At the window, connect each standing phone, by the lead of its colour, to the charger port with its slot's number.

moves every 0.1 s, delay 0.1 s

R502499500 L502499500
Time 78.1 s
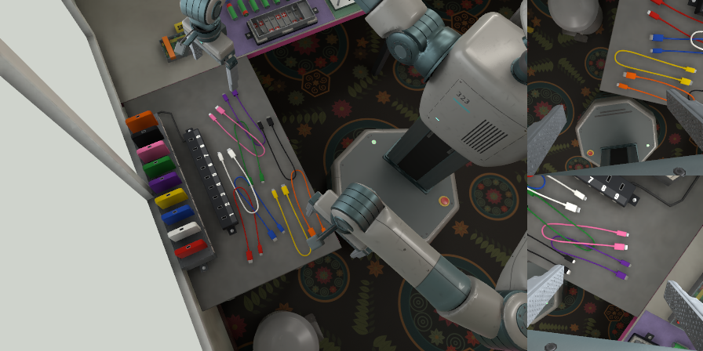C573 R478743399500600500429500571128e527677469 L550740289500600500429500571128e618691241

R502497500 L502497500
R502492500e499492498 L502492500e498494501
R501484500e499485498 L501485500e498486501
R501476501e499477498 L501477500e498479501
R502469501e499472498 L502470500e498473502
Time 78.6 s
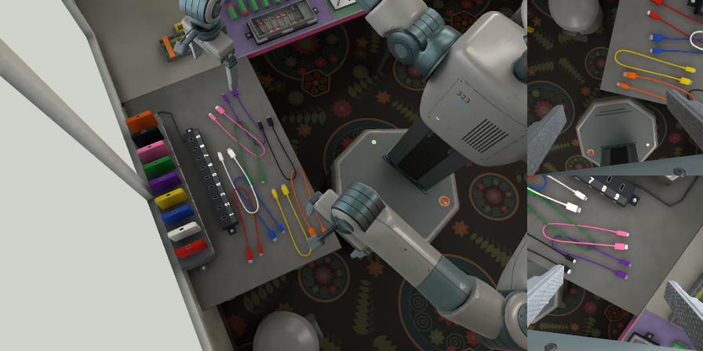C573 R478741399500600500429500571128e527675469 L550738289500600500429500571128e618689241

R502465501e500468497 L502465500e498470502
R502468500e499469497 L502468501e498471502
R502469500e499470497 L502470501e498472502
R502472500e499472498 L502472500e498474501
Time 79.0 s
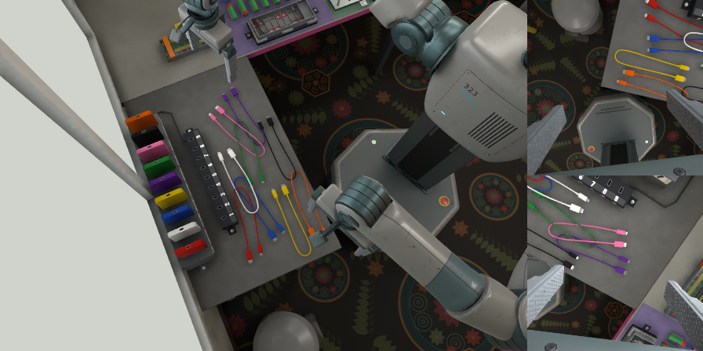C573 R478729399500600500429500571128e527664469 L550726289500600500429500571128e618677241

R502471500e499472498 L501472500e499474501
R502472500e499473498 L502472500e498475501
R502473500e499473498 L502473500e498475501
R502474500e499473498 L502474500e498476501
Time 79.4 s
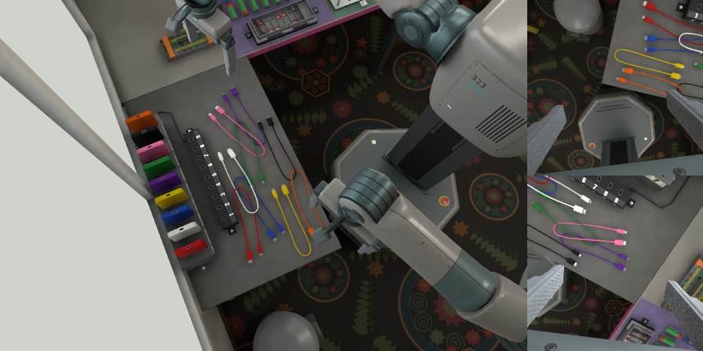C573 R478721399500600500429500571128e527657469 L550719289500600500429500571128e618670241

R502474501e499474498 L502475500e498476501
R502475501e499475498 L502476500e498477501
R502475500e499475498 L502476500e499477501
R502477500e498476498 L502477500e498478501
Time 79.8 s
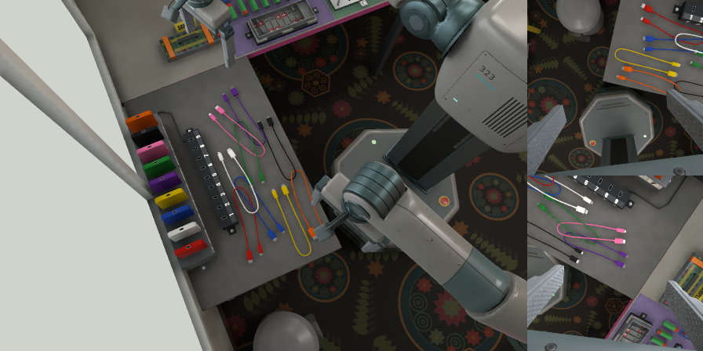C573 R478712399500600500429500571128e528646469 L550709289500600500429500571128e618660241

R502481500e497478499 L501481500e498480500
R502488500
hold
L502498500
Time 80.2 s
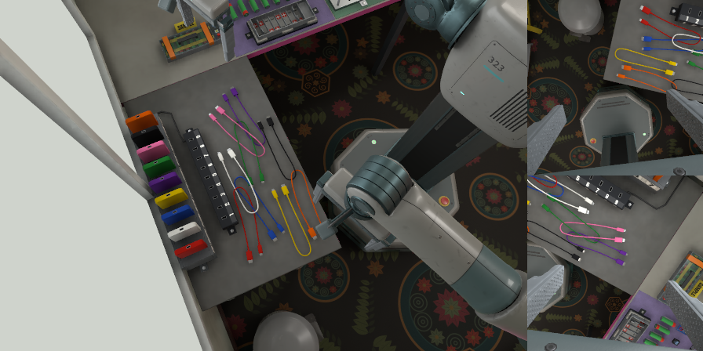C573 R479707399500600500429500571128e527641470 L550704289500600500429500571128e618655241

hold
hold
hold
hold
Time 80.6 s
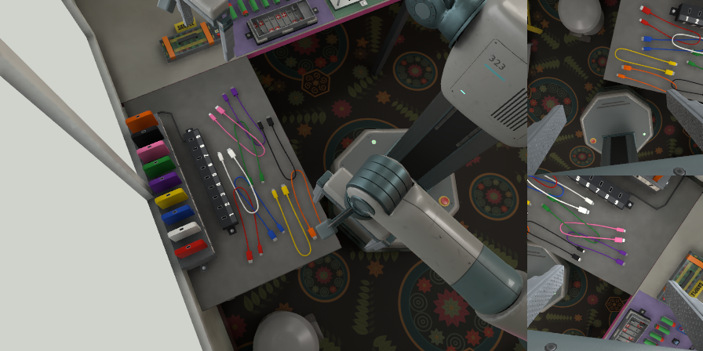C573 R478707399500600500429500571128e527641470 L550704289500600500429500571128e618654241

B501498498
B505490490
B511478479
B516466467
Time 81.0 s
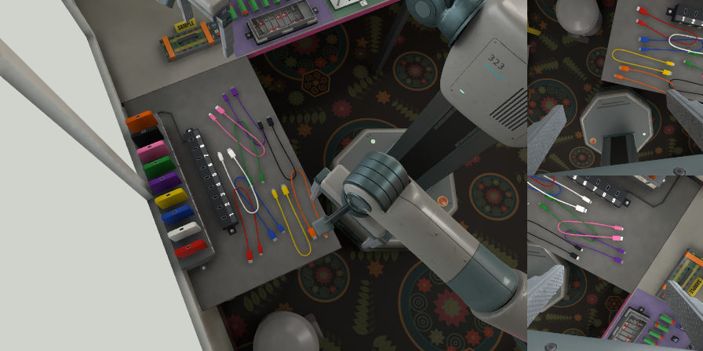C573 R476705405499600500432499573128e526641475 L545703292500600500432499573128e610654244

B520456457
B523448450
B525444446
B525443445
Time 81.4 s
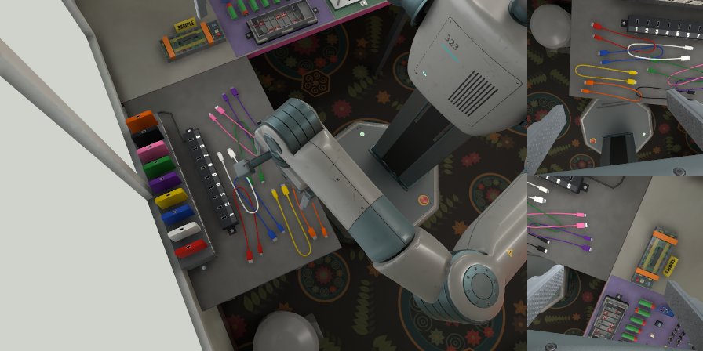C573 R459707441500600500443500582128e520641502 L511704320500600500443500582128e570654261

B525445446
R505496499 B523449450
B520456457
B515466466
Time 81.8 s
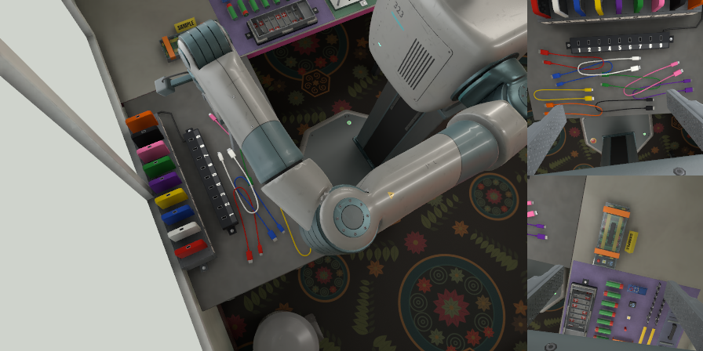C573 R450707476500600500454500589128e518641525 L485704349500600500454500589128e540654279

B510478477
B505490489
hold
hold
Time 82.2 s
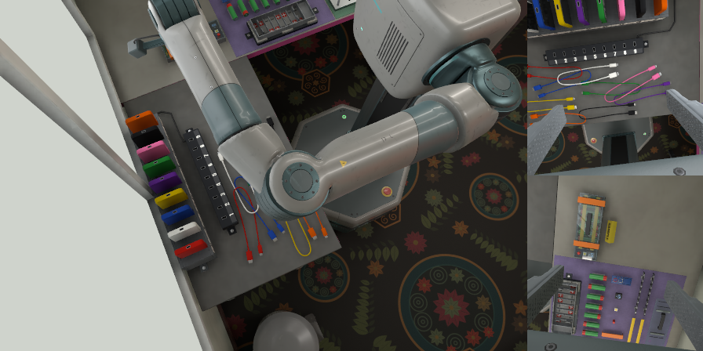C573 R448706491500600500459500591128e519641539 L476703362500600500459501591128e523654291

hold
hold
hold
hold
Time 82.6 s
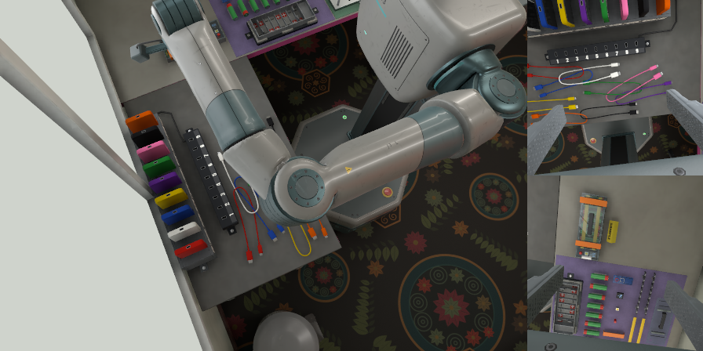C573 R448707490500600500459500591128e519641538 L476704361500600500459500591128e523654292

hold
hold
hold
hold
